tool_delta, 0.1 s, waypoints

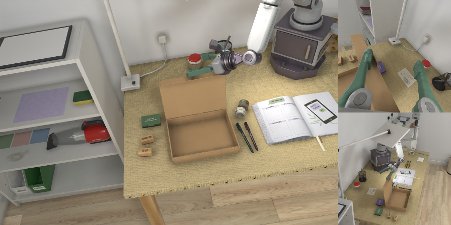R 14 705 861, -79 40 46, 53 6 85, 100. Camera 949, -10 74 67, 99 13 0

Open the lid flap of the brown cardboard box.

R502500482500500499500
